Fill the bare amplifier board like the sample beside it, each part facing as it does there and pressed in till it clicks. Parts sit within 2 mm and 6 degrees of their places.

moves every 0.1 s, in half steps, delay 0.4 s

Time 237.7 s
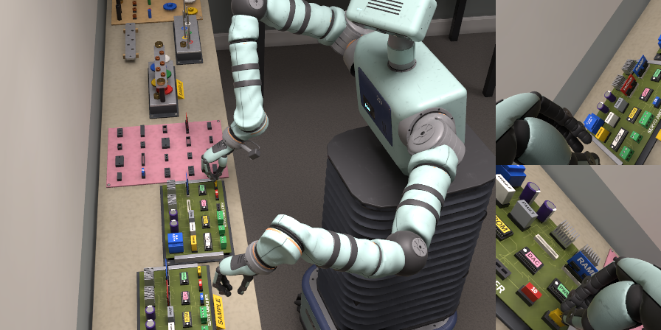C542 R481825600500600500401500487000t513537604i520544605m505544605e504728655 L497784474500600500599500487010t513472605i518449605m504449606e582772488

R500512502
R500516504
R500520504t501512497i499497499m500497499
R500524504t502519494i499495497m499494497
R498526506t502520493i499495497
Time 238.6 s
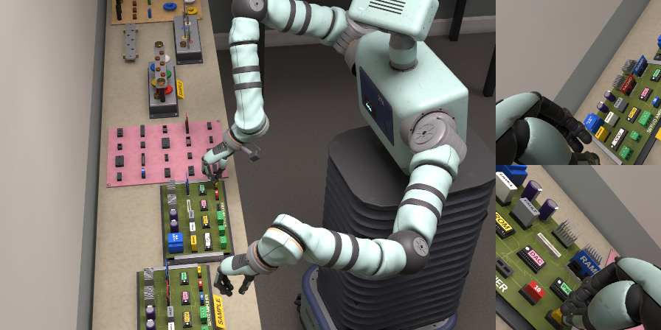C542 R481827600499600500401499487000t512537605i520542605m505541604e504730655 L497784474500600500599500487010t513472605i518449605m504449606e582772488

R500506506t502515494i499495498m500496498
R501490508t501508497i500498499m501499500
R493474521t500494499i500505500m501507501
R489462539t500488500i501508500m501511501
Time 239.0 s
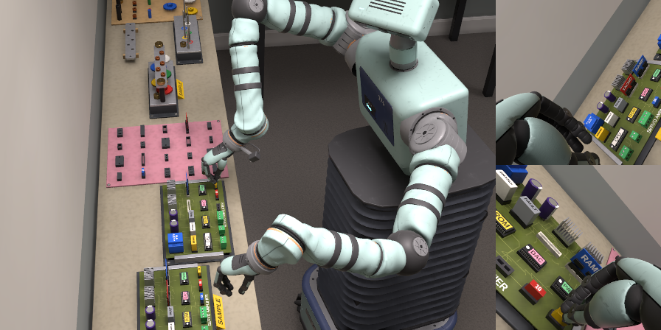C542 R481828600499600499401499487000t512538605i519543605m504541603e503730655 L497784474500600500599500487010t513472605i518449605m504449606e582772488

R483466565
R474476586i500505501
R469486594t500496500e500500592
R467492595e500520608
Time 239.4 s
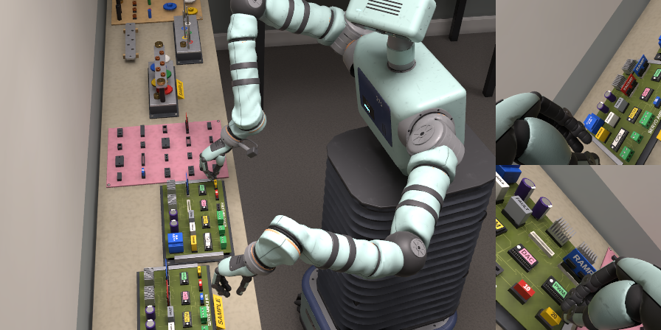C542 R479825603500600500401500487000t513537604i520546605m505544604e504728657 L496784474500600500599500487010t513472605i518449605m504449606e582772488

R465496595e504534618
R465496597e514538611
R467498597e523534603
R469498596e531532594
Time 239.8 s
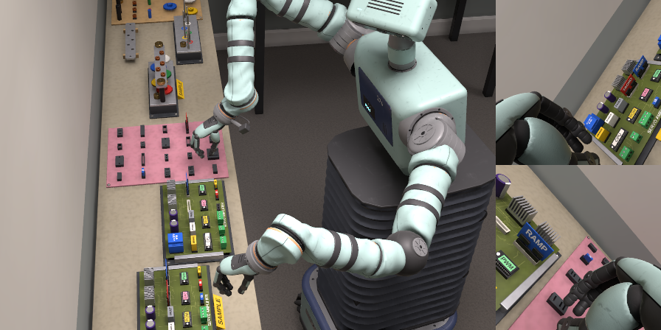C542 R474820621500600500401500487012t513527604i520552606m505552605e505724675 L497784474500600500599500487010t513472605i518449605m504449606e582772488

R468498592e534528580
R468500588
R473500576e530516550
R478500564e525516540
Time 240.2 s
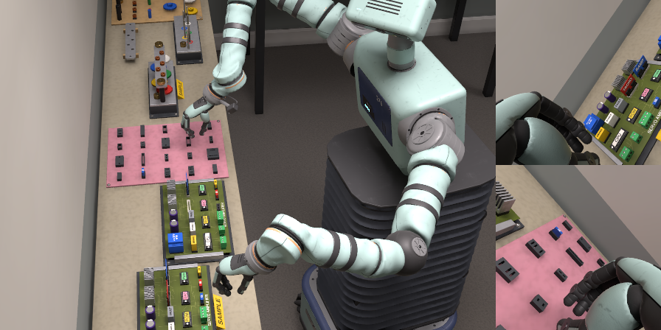C542 R466820642500600500401500487012t513527604i520552606m505552605e509731700 L497784474500600500599500487010t513472605i518449605m504449606e582772488

R483500549
R488502535
R495500518
R500498506
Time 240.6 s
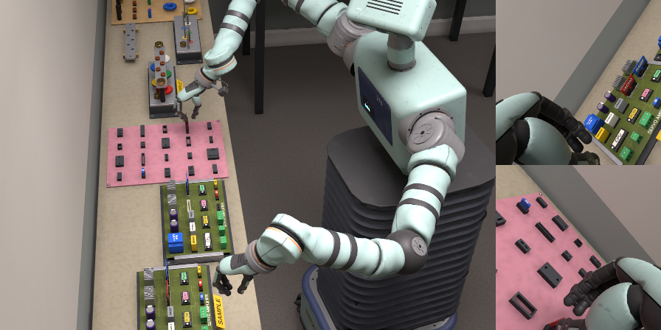C542 R459820660500600500401500487012t513527604i520552606m505552605e517736715 L497784474500600500599500487010t513472605i518449605m504449606e582772488

hold
hold
hold
hold
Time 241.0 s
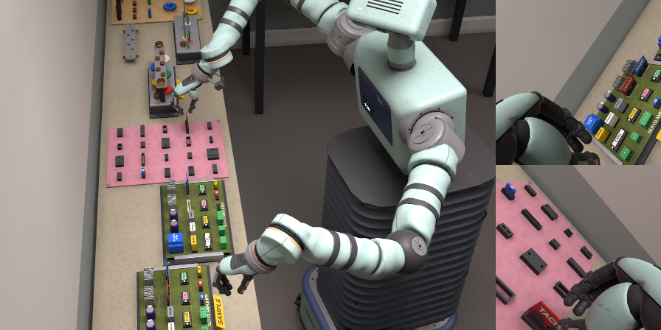C542 R457821667500600500401500487013t513527604i520552606m505552605e520737720 L497784474500600500599500487010t513472605i518449605m504449606e582772488

R502496498
hold
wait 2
R502510500
R502522500498502500500
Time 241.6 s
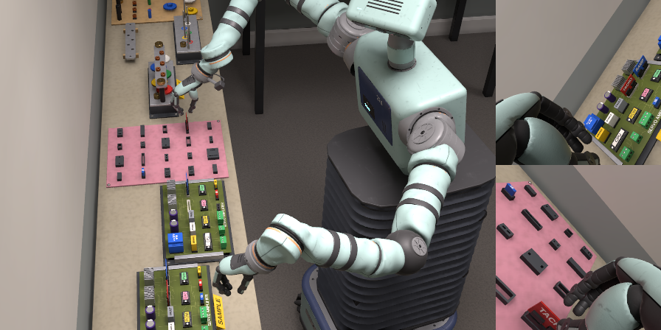C542 R457821666500600500401500487013t513527604i520552606m505552605e520737720 L497784474500600500599500487010t513472605i518449605m504449606e582772488

R502526502
R502524502500500500500t500503500i500497499m500498500
R502516502t500503499m500499500
R502508500t501507498i499495499m500497499
Rt499500500i500501500m500501500
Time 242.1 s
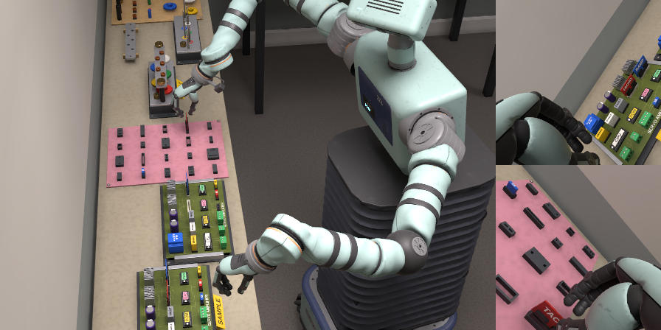C542 R457824666500600500401500488013t513527604i520552606m505552605e519738719 L497784474500600500599500487010t513472605i518449605m504449606e582772488

Rt500504499i499499499m500498499
Rt501508498i499497499m500496499
Rt500501501i500497501m500497501
Rt499500501i501499501m500497501
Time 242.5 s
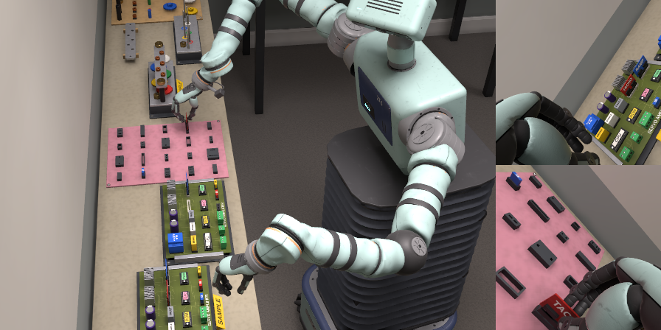C542 R457828666500600500401500488007t513530604i520549605m505551605e517740718 L497784474500600500599500487010t513472605i518449605m504449606e582772488

Rt499496502i501502501m500502501
R502498502t500505499i500498499m500497499
Rt501511496i499495498m500495497
Rt500504500i500495500m500496500
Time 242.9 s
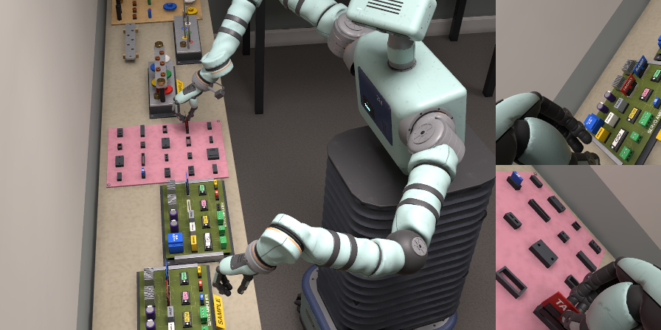C542 R457828666500600500401500488000t513535603i519547605m505548604e517740718 L497784474500600500599500487010t513472605i518449605m504449606e582772488

R502488500t500499500i499500500m500500501
R502474500t501505498i499498499m500498499
R502452500t502513495i499496498m500495497
R502426500t502514495i499495498
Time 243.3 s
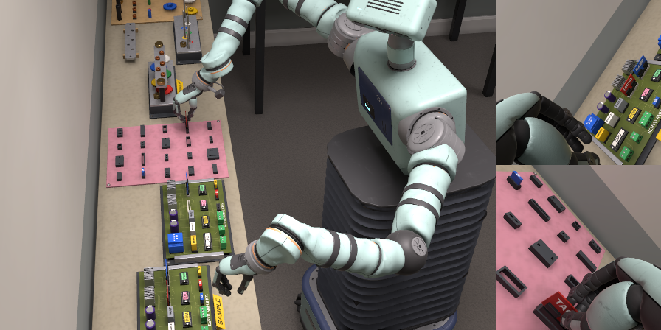C542 R457828666500600500401500488000t513534604i520547605m505547605e517740718 L497784474500600500599500487010t513472605i518449605m504449606e582772488

R507410489i499494498m499494497
R512406473t501512495i499493497
R520428446e497468482
R528464418500500502500e471472454
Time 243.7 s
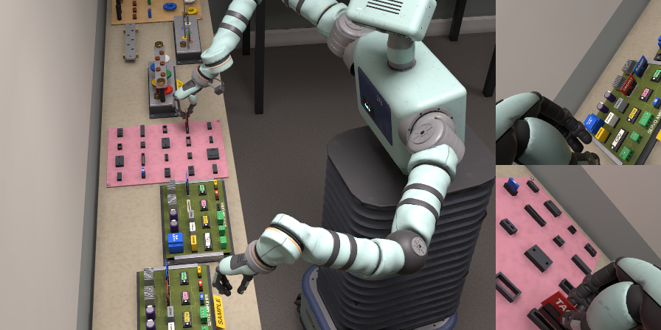C542 R457823666500600500401500488000t513535604i520546605m506546605e519738719 L497784474500600500599500487010t513472605i518449605m504449606e582772488

R533490399e453480435
R533498395500500502500e448486421
R533498395498500502500e452486415
R531498394498498502500
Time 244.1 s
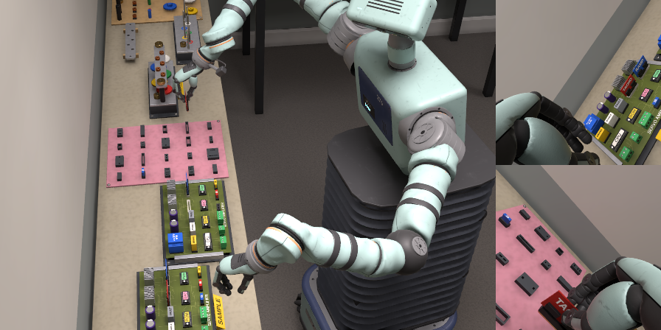C542 R459805660500600500401499488000t513536604i520546605m505546605e522732720 L497784474500600500599500487010t513472605i518449605m504449606e582772488

R527496394498498504500
R523498394
R514498393498500502500
R507498393498500504500
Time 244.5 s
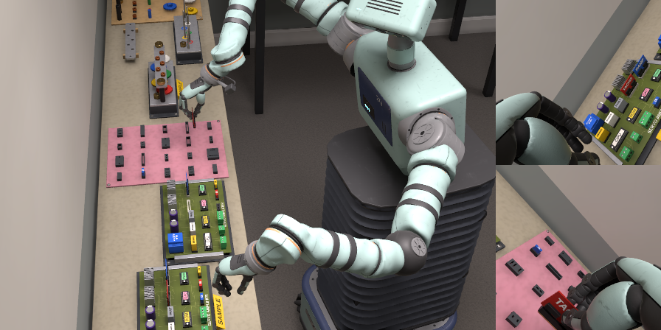C542 R466804637498600500401498488000t513536604i520545605m505546605e512727704 L497784474500600500599500487010t513472605i518449605m504449606e582772488

R497498394
R485496395498500504500
R479506403498500504500
R478526417498498504500
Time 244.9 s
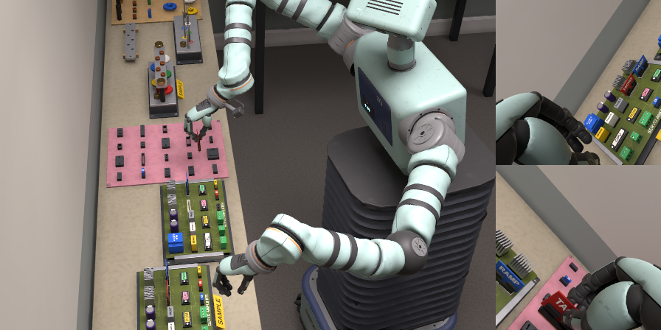C542 R470804612496600499401496488000t513536604i520545605m505546605e505726682 L497784474500600500599500487010t513472605i518449605m504449606e582772488

R482546441498498504500
R490562473
R496562494
R498550504
